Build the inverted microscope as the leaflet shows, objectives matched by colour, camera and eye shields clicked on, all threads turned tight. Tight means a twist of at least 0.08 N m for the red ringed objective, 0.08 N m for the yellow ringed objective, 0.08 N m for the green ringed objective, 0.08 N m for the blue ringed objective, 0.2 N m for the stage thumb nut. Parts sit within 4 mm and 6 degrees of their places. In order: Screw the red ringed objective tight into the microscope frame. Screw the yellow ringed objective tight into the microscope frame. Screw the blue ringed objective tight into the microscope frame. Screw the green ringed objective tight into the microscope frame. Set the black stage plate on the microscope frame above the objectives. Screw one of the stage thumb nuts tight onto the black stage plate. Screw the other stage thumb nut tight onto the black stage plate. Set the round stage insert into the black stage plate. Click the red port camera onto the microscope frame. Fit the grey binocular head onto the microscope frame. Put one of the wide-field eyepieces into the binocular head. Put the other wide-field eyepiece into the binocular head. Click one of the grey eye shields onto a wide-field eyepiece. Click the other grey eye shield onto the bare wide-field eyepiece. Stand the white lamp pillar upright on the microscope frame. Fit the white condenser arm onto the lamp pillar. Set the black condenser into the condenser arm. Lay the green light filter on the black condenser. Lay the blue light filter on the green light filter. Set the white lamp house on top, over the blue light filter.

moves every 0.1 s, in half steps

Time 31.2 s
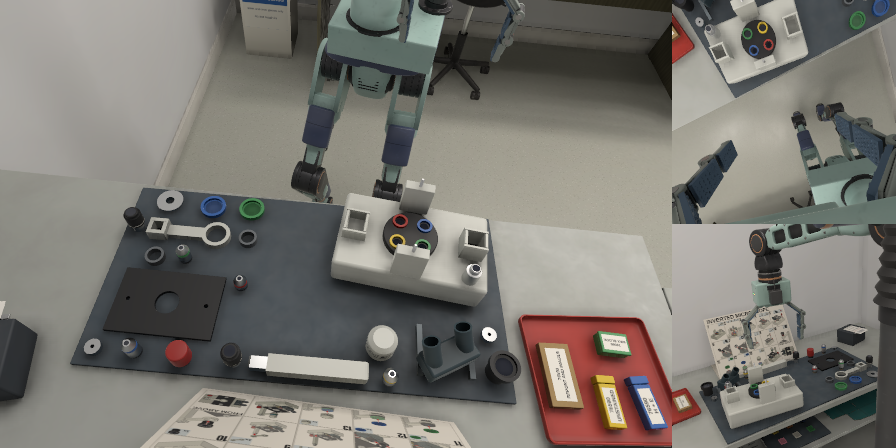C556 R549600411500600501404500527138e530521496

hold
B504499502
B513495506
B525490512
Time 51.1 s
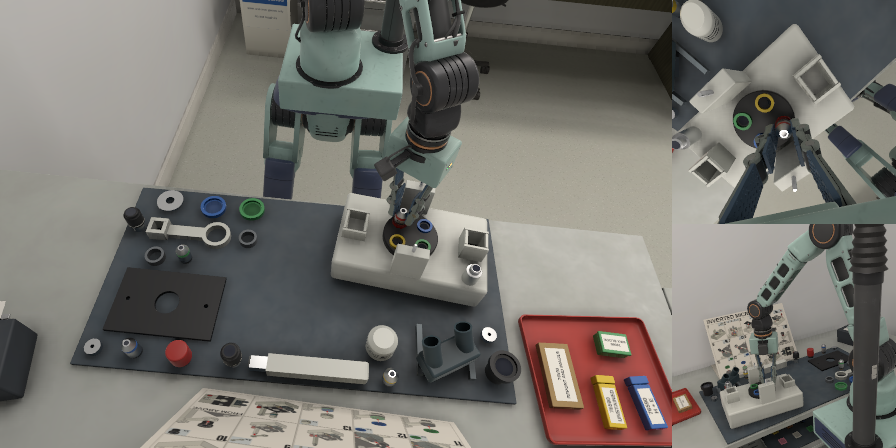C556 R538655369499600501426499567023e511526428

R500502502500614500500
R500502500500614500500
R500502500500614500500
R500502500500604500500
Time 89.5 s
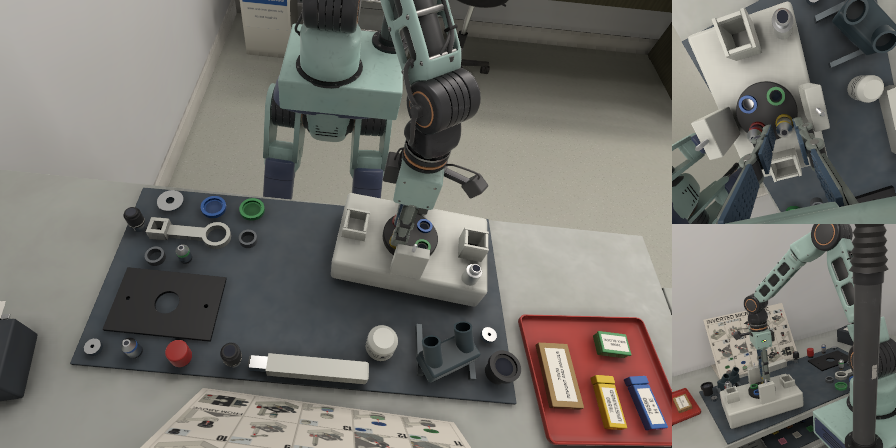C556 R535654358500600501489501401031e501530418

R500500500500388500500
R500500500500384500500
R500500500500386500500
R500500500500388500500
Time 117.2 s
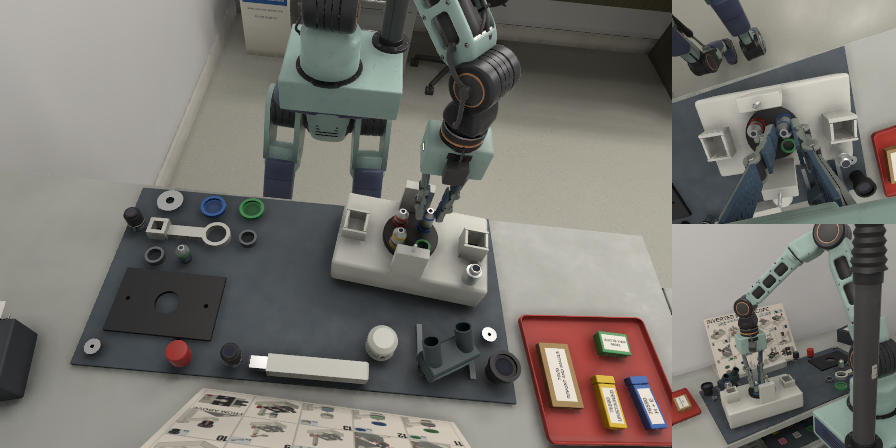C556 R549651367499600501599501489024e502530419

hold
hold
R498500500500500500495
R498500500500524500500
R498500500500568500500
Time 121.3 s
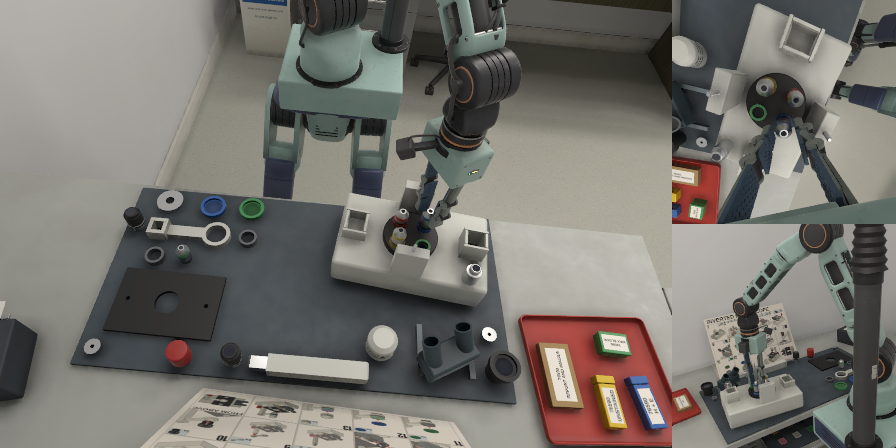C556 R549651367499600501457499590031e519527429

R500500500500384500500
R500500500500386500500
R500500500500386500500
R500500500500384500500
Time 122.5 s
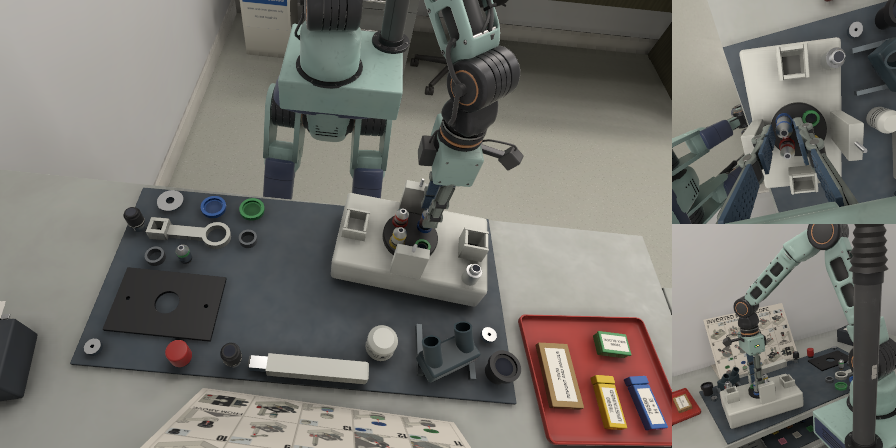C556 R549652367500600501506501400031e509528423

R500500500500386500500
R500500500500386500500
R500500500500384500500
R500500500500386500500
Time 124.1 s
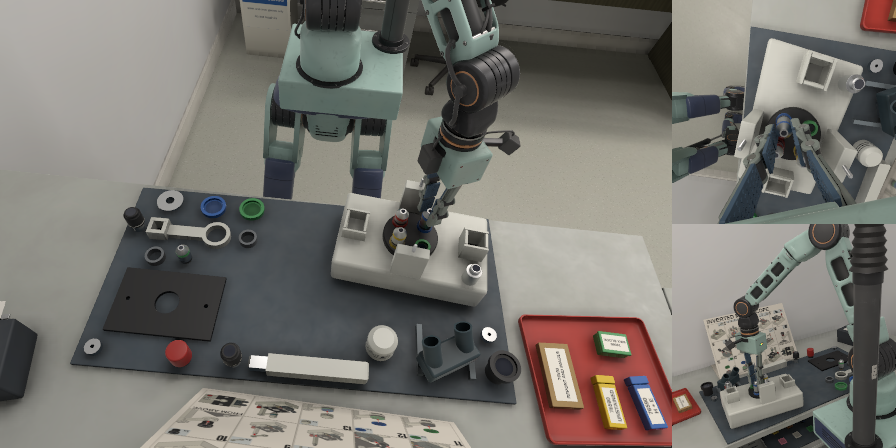C556 R549652367500600501534501406023e508528423

R500500500500610500500
R500500500500612500500
R500500500500612500500
R500500500500614500500
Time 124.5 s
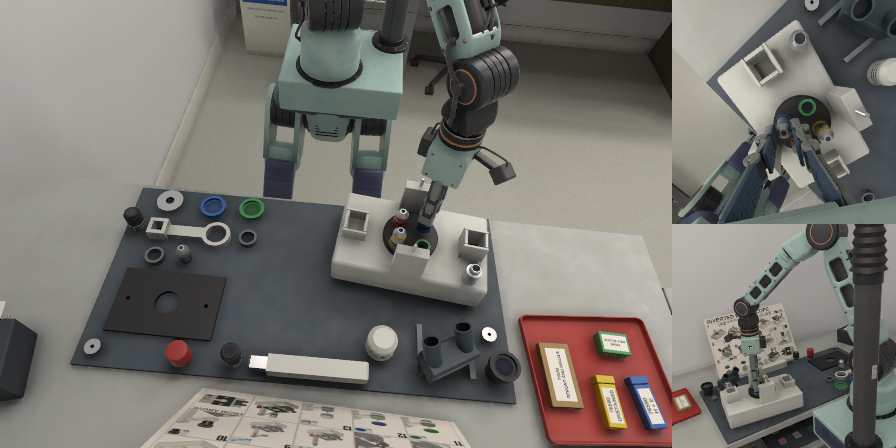C556 R549652367500600500442500419023e512527425

R498500500500612500500
R498500500500612500500
R500500500500612500500
R500500500500614500500
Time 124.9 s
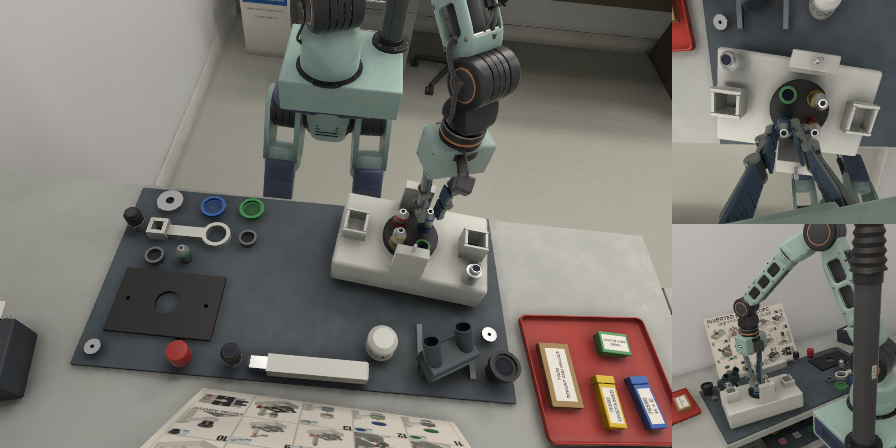C556 R549652367500600500401500490023e516527427

R498502500500614500500
R498500500500612500500
R498500500500610500500
R498500500500606500500
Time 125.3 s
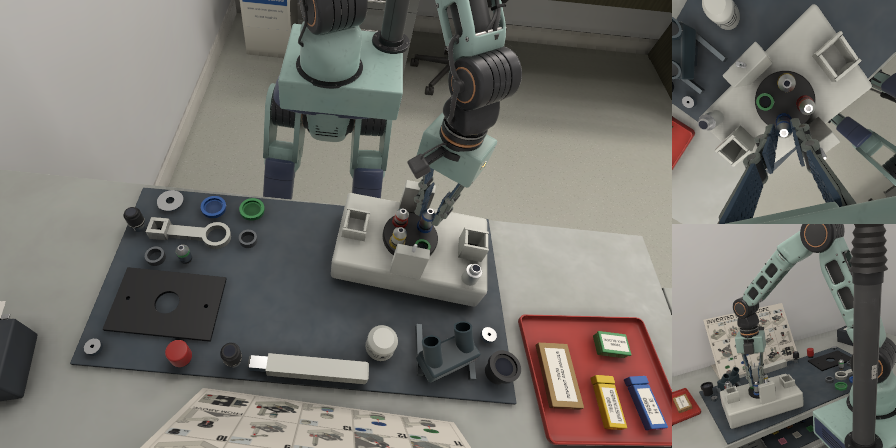C556 R549652367499600500421499561023e519527428

R498500500500600500500
R498500500500584500500
R498500500500564500500
R500500500500488500500
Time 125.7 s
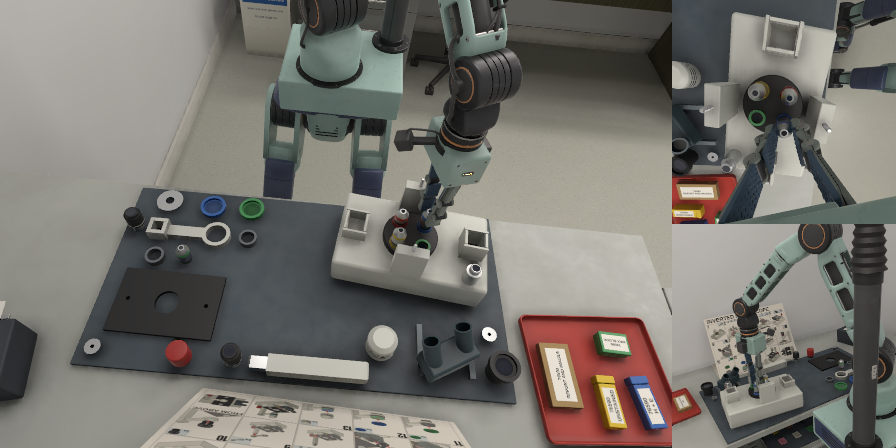C556 R549652367499600501477499597024e521527429

hold
hold
hold
hold
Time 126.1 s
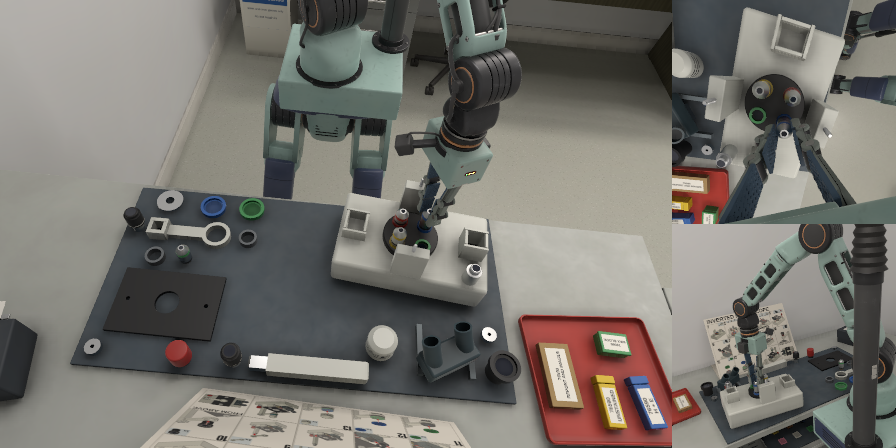C556 R549652367499600501467499594023e520527429

R500500500500514500500
R500500502500528500500
R502500502500522500500
hold
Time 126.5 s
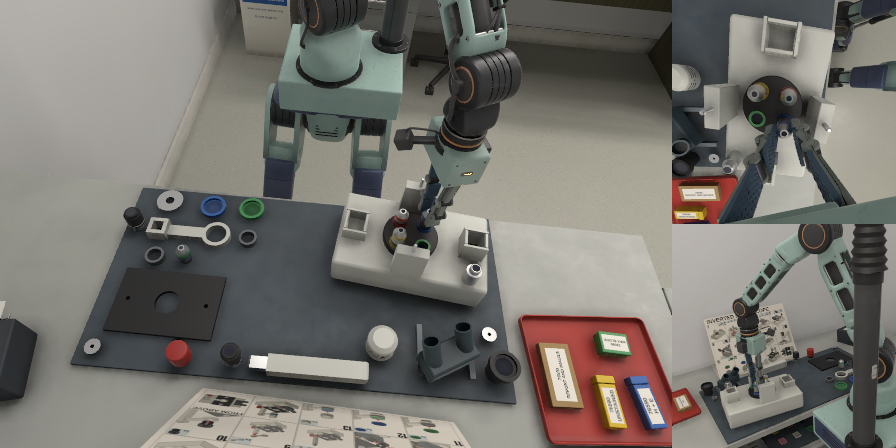C556 R549652367499600500479499598023e521527429

hold
R500500500500500500510
R500500500500500500508
hold
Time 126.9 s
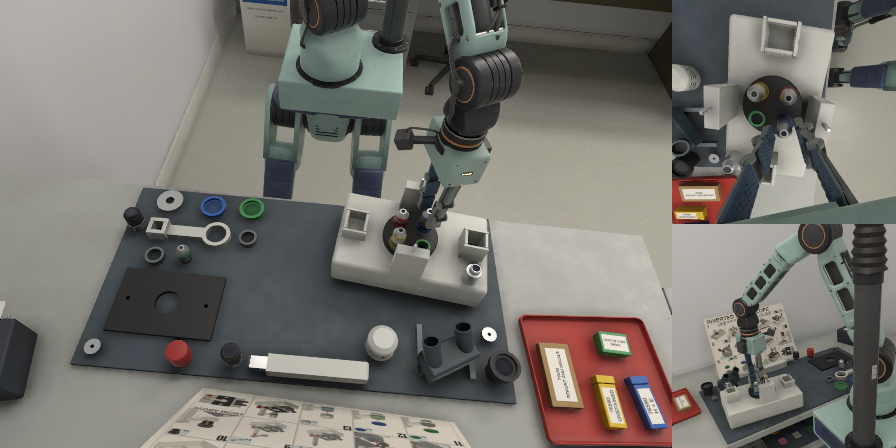C556 R549652367499600500479499598033e521527429

R500500500
hold
hold
hold
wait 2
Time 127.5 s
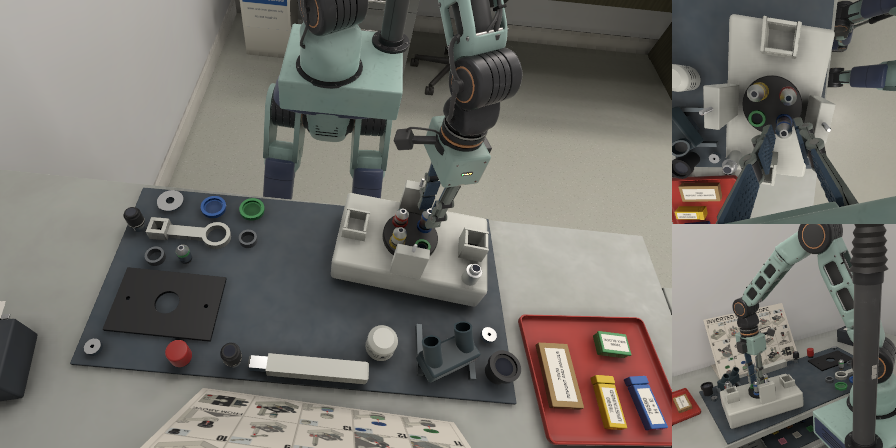C556 R549652367499600500479499598031e521527429

R500478500
R496458500500498500500
R470454498500488498500
R439464495500474500500
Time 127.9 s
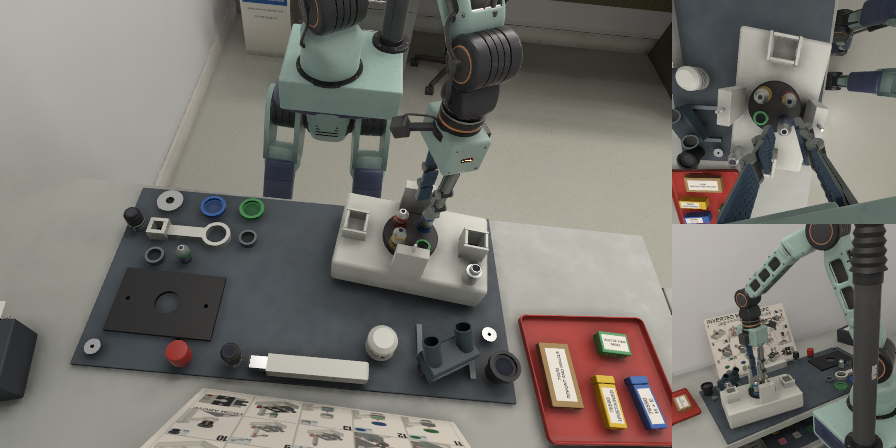C556 R544644366500600500473500596031e518525433

R409478491502460500500
R391490488502450500500
R383498489500440500500
R383502489500432502504
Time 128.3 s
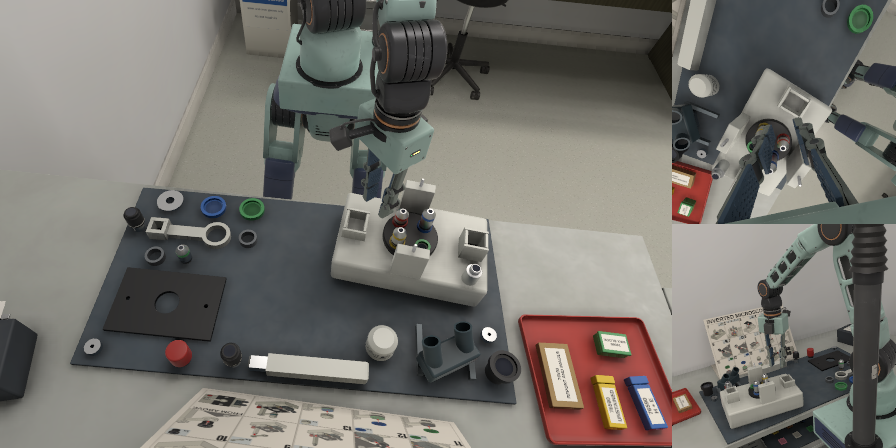C556 R521642364500600501437500578031e510523436

R385506489500428502500
R389508489500426502500
R391510490500426502500
R393510490500424502507
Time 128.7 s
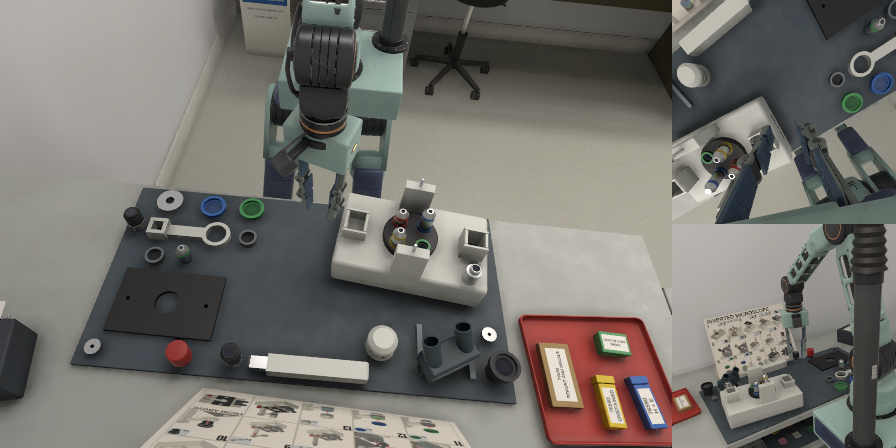C556 R496644362500600501406500533037e504524434

R395512490500424502500
R395512490500424502500
R395514492500426502500
R393516490500426500500
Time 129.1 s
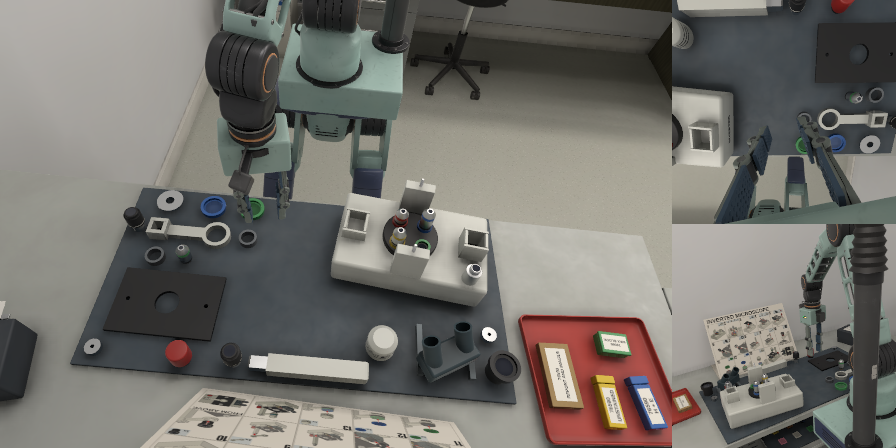C556 R473647360500600501403501477042e497526428

R389518491498428500500
R385522491498428502500
R387526491500434502500
R391530488500442502500
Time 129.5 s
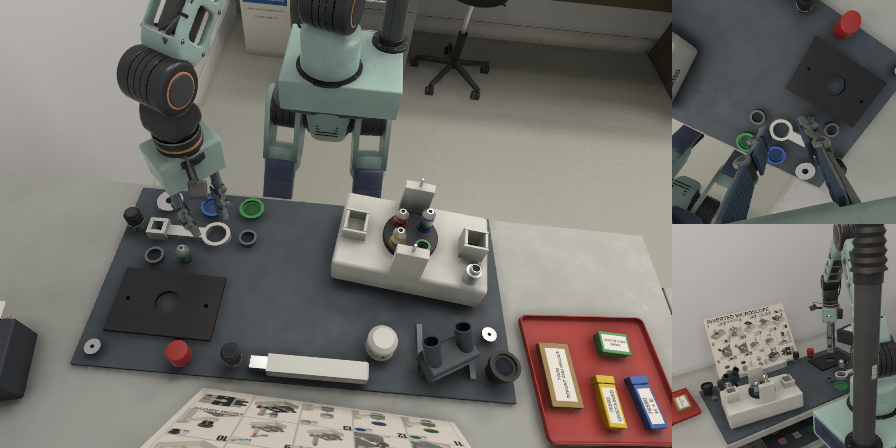C556 R451651358501600501423501436042e486531421

R405536491498454502500
R427540494498466502500
R460540497498480502500
R486536499
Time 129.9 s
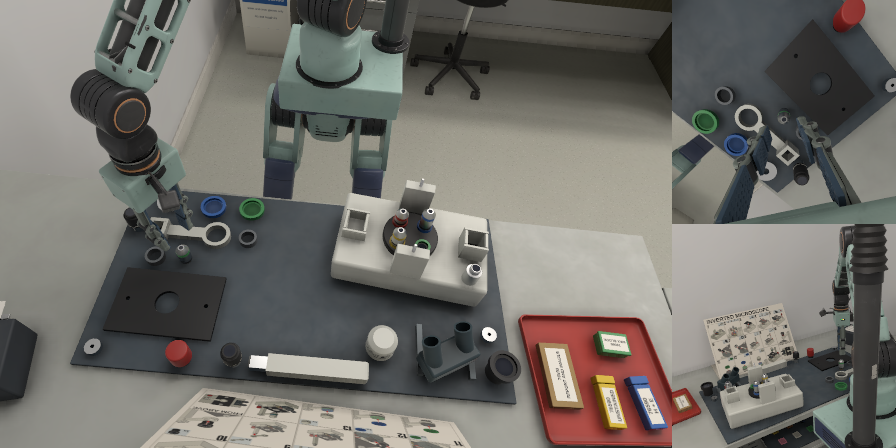C556 R435661357501600501444501417042e475537415

R500520500500498502500
hold
R502500500
hold
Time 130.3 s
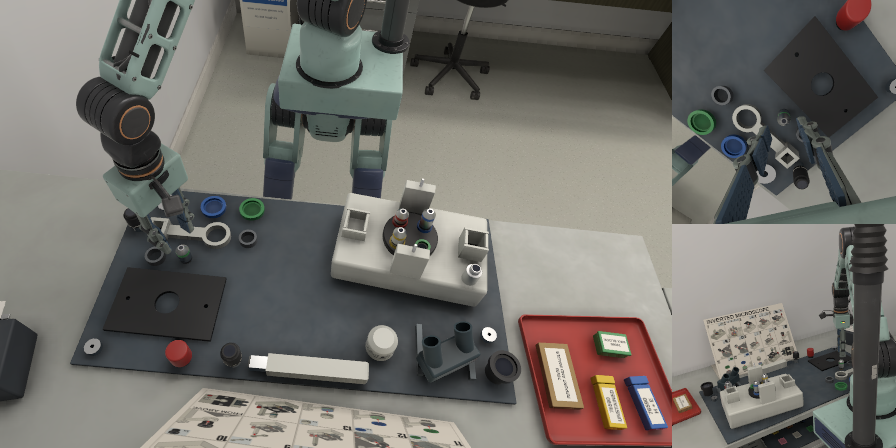C556 R435662357500600501444501417042e475538414

hold
hold
R500516500
R502534498
R502544498500500498500
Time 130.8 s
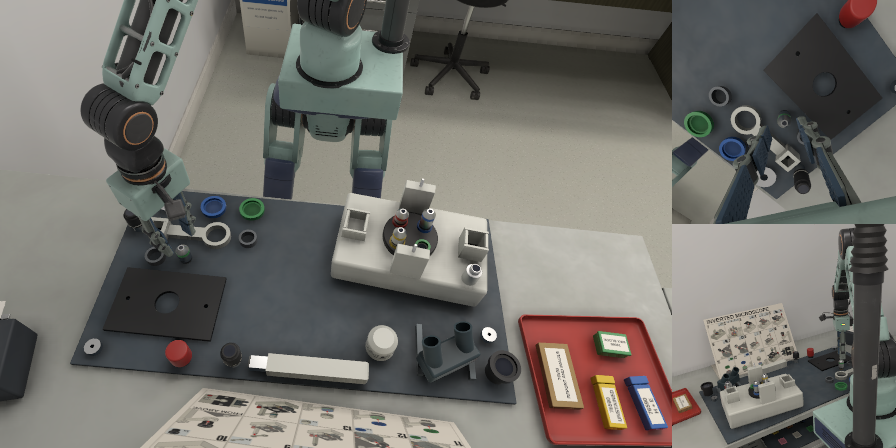C556 R435666357500600501444501417042e474540412

R502544500
R500538502
R500528500
R500514500
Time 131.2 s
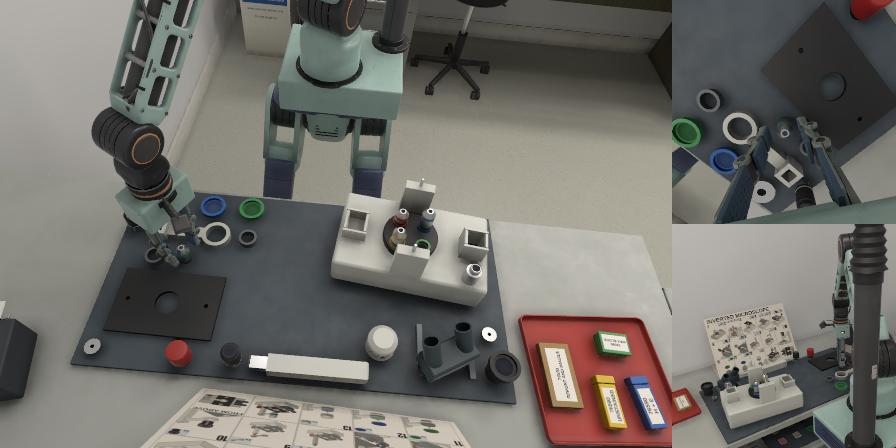C556 R436673357501600501444501417042e471543409

R500504500
hold
R500500500500500500477
hold
hold
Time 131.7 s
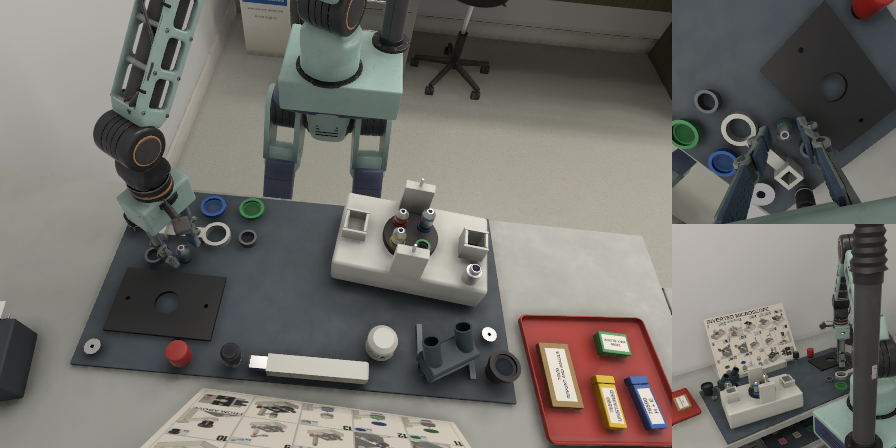C556 R436675357501600501444501417042e471543408

hold
hold
hold
hold
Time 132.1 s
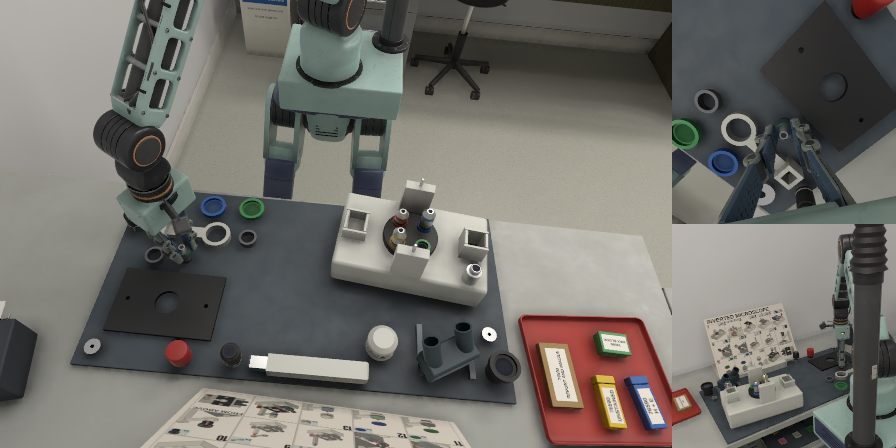C556 R436675357501600501444501417023e471543408

hold
R500500500500500500495
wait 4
R502478500
R510456499500496500500
R538442499500490500500
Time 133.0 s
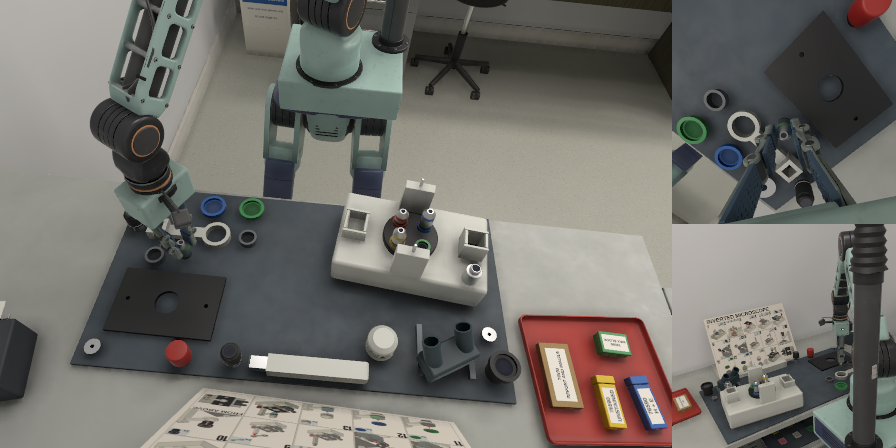C556 R437668357501600501446501416023e472541411

R568440501500484500500
R590442499500478502500
R600448498500472500500
R606454498502470498500
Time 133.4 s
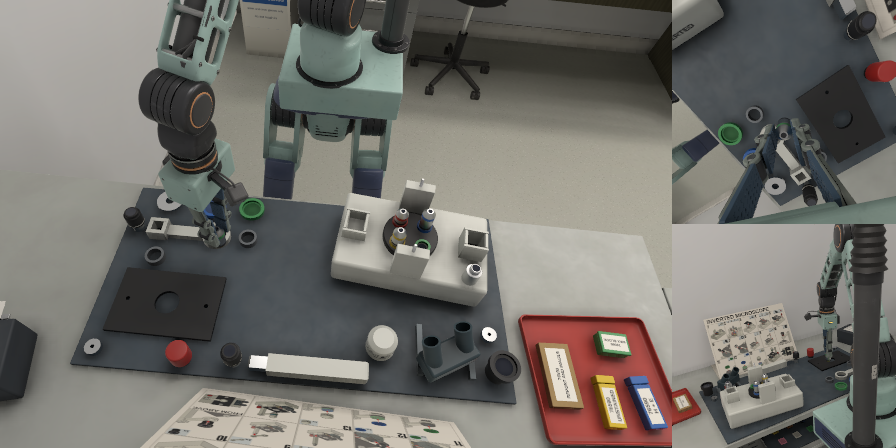C556 R457656357500600500462500408023e483532419

R606458500502468498500
R608460500500466500500
R606462498500464500500
R610462497502462498500
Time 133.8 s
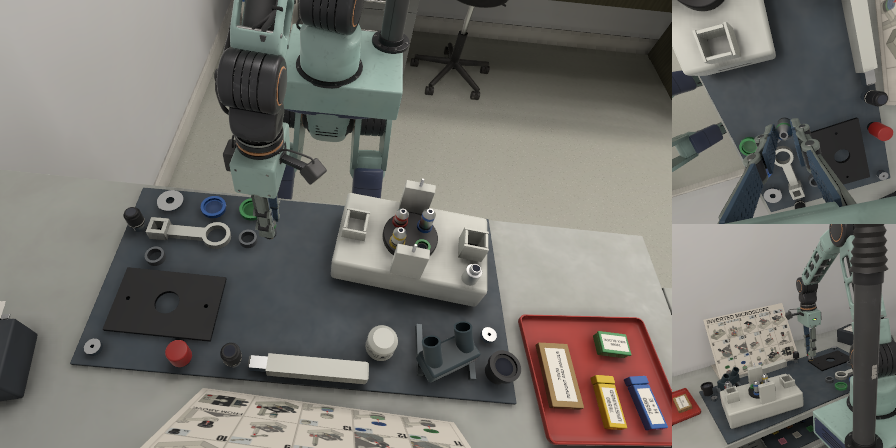C556 R481647356499600501488500401023e492527426

R610466499502460498500
R612468499500460498500
R612470499500462498500
R610474499500464498500
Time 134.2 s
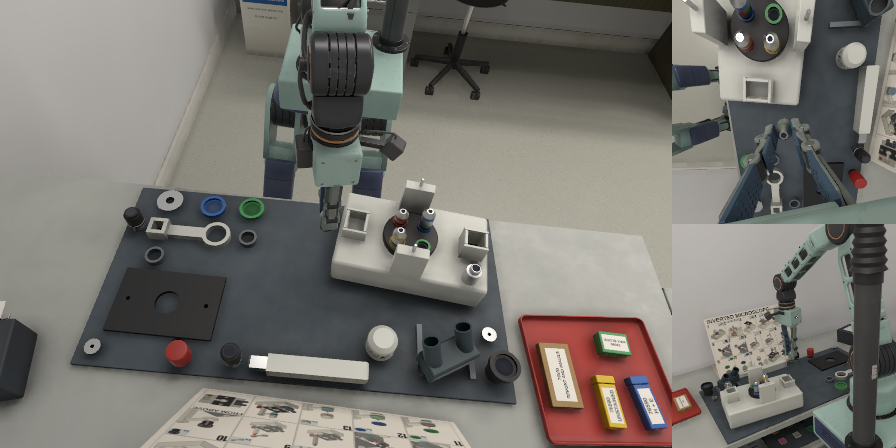C556 R506641356499600501518501402023e499525430

R610476497500464498500
R614480497500464498500
R614488499500468500500
R614498499500472500500
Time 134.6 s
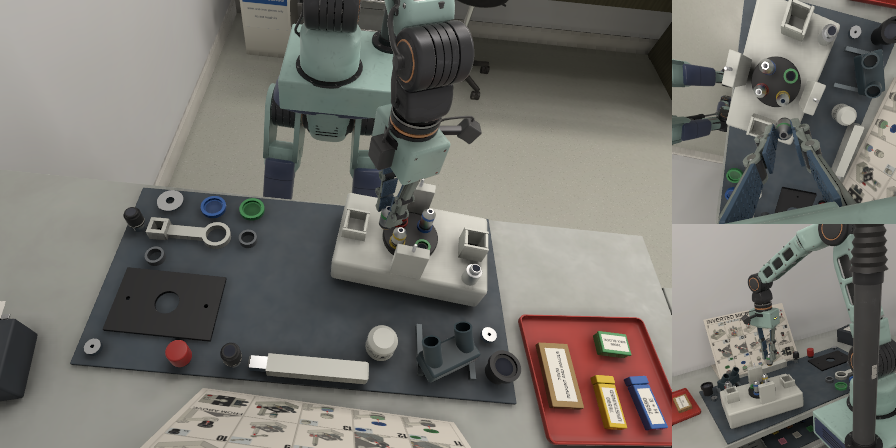C556 R527637356499600501540501408023e504525429

R608512500500474498500
R584534499500478498500e527516464
R556552498500484498500e525518462
R528552498500492498500
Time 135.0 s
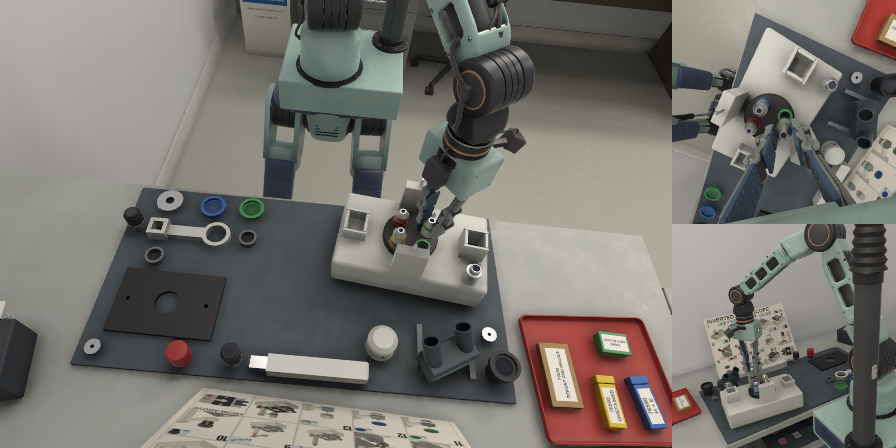C556 R547646355499600501555501417023e510529421

R506538500
R498520502
R498506500
hold
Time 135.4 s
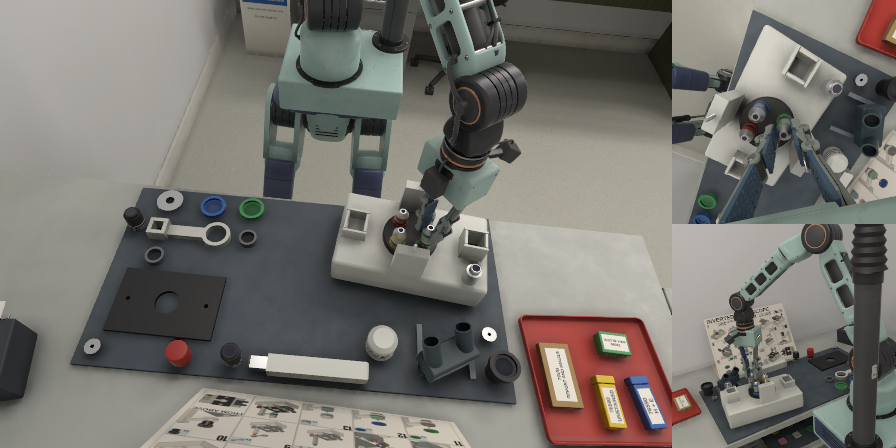C556 R547649355500600501556501417023e510531418

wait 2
R500502500
R500506500
R500508500502498500500
R500508500
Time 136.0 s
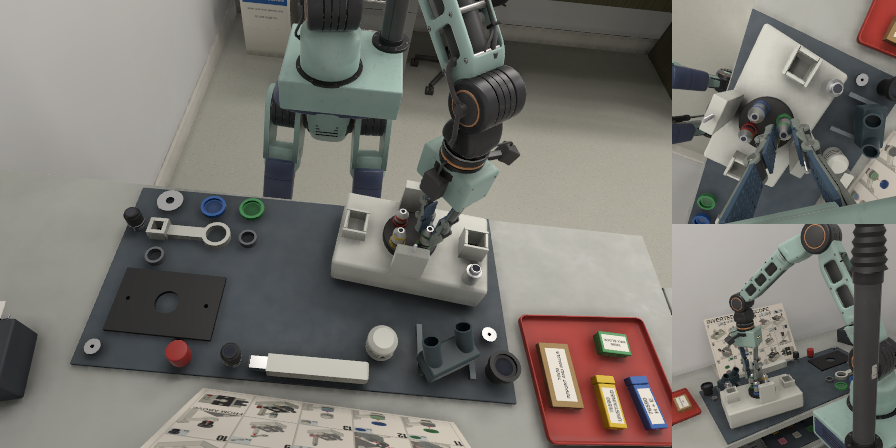C556 R547651355500600501556501417023e510531417

R500508500
R500508500
R500508500
R500506500
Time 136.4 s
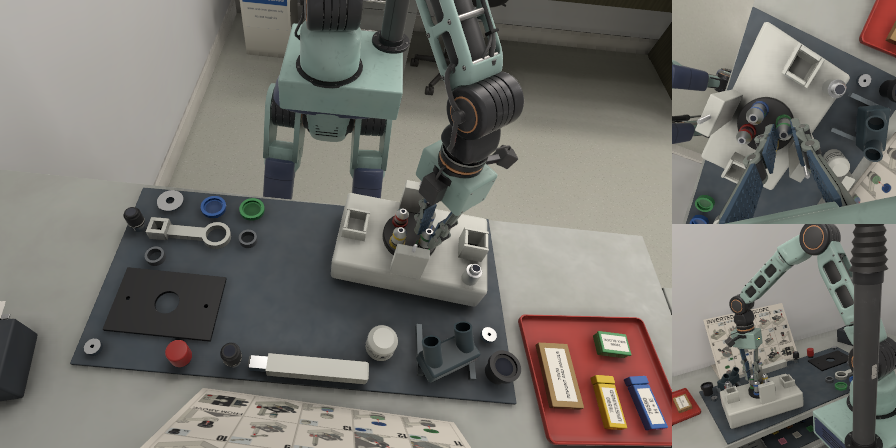C556 R547652355500600502556501417023e510532416

R500506500
R500506500
R500500500
hold
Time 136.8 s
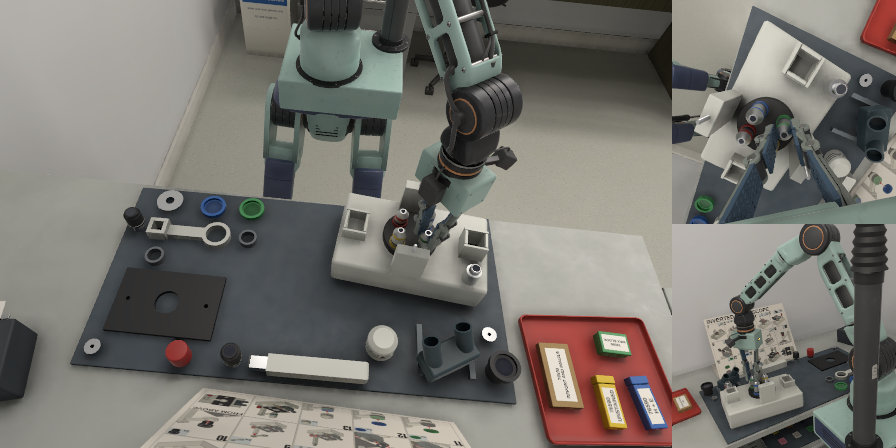C556 R547653355500600502556502417023e511532416

hold
hold
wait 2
R500500500500550500500
R500500500500598500500
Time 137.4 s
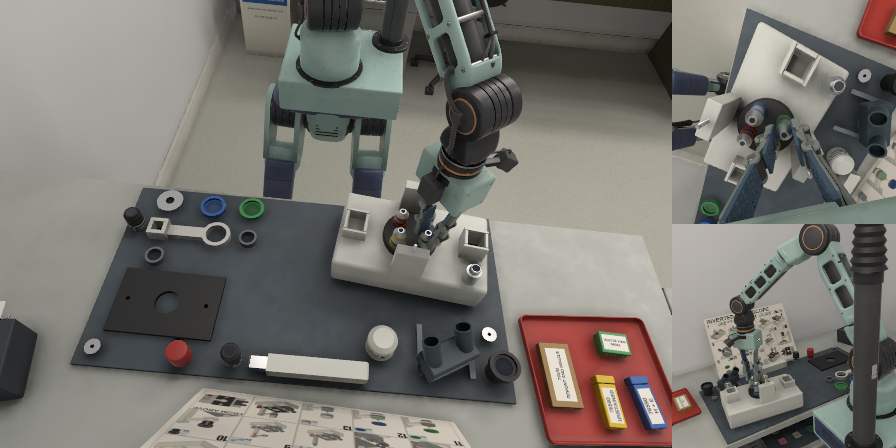C556 R547653355500600502542502409023e511532416

R500500500500612500500
R500500500500614500500
R500500500500616500500
R500500500500614500500
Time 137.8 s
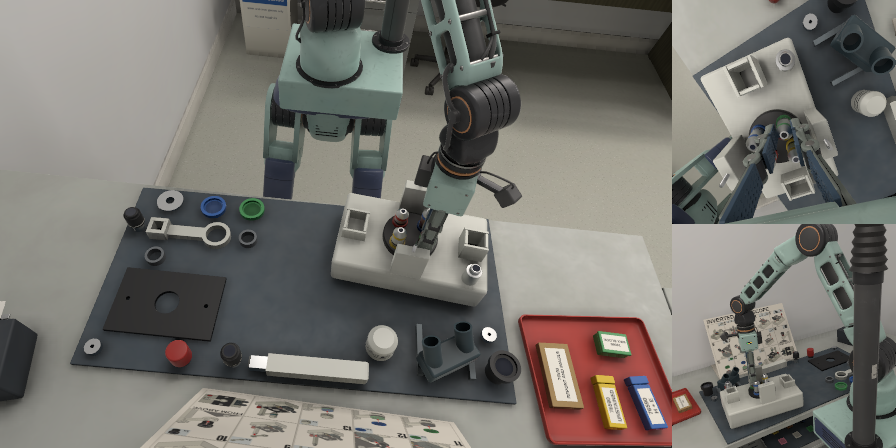C556 R547653355501600501459501409023e516531418

R500500500500616500500
R500500502500614500500
R500500502500618500500
R500500502500612500500
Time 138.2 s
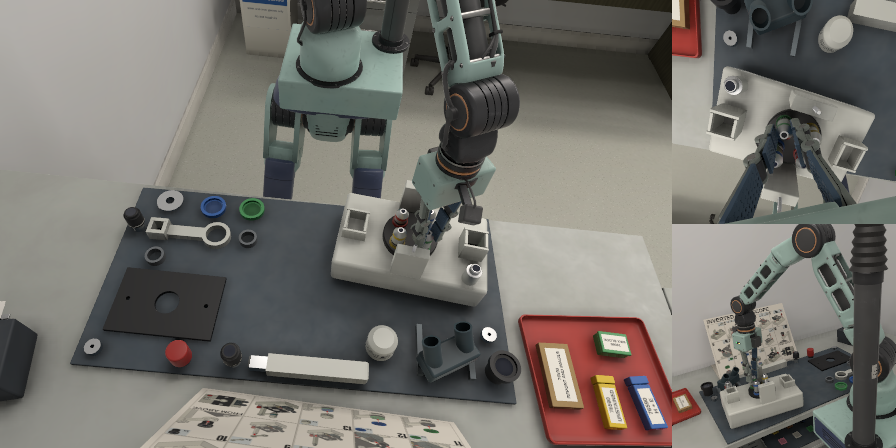C556 R547653355500600500407500464023e520531421

R500500502500582500500
R500500502500554500500
R500500502500540500500
R500500502500538500500
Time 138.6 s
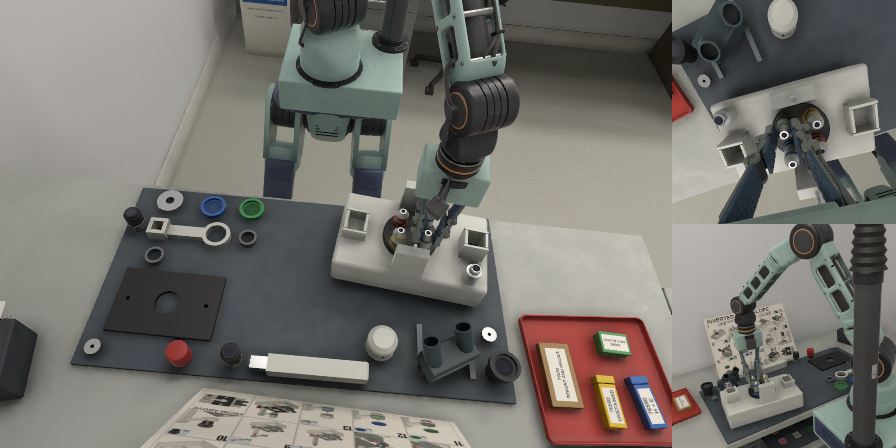C556 R547653355500600500403500523023e523531422

R502500502500536500500
R502500502500542500500
R502500502502570500500
R502500504502600500500
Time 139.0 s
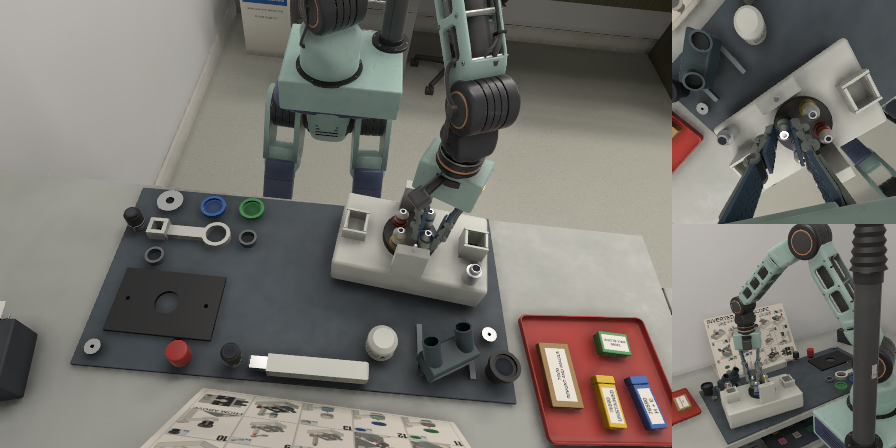C556 R546653355499600500419500559023e525531423

R502500504500612500500
R502500504500614500500
R502500504500616500500e531506512
R502500504500614500500
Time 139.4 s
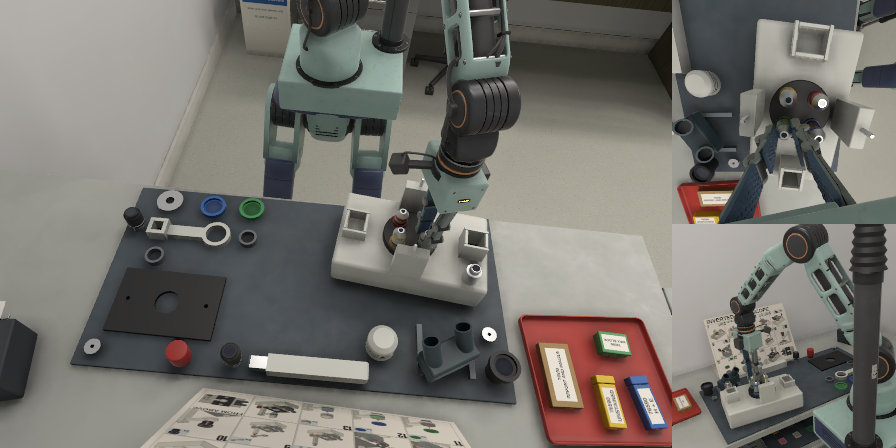C556 R546653355499600500492500600023e530532425

R504500502500616500500
R504500502500606500500
R504500502500568500500
R502500502500522500500
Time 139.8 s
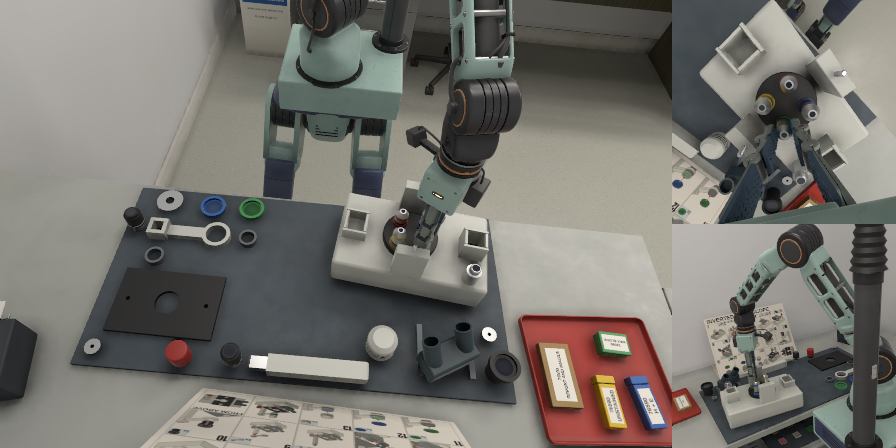C556 R546653355498600501561500580023e535533426

hold
hold
R502500500500500498510
R502500500500500498508
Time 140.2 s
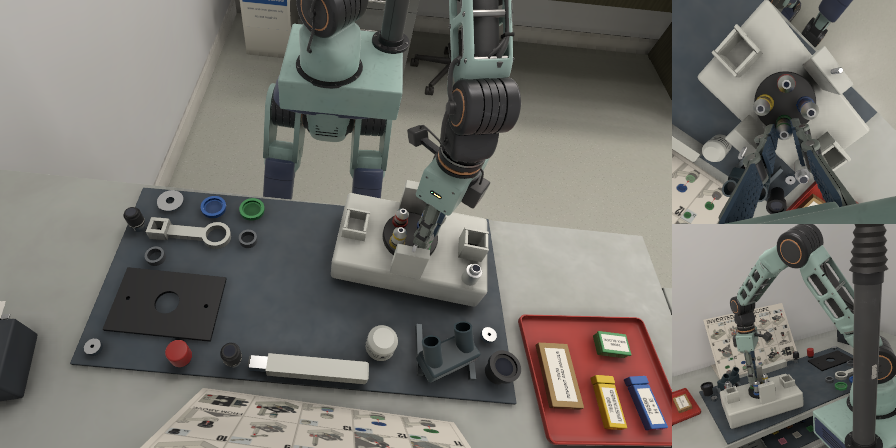C556 R546653355499600501562500578024e535533426

R502500502500498500500
hold
R500500500500472500500
R500500498500426498500
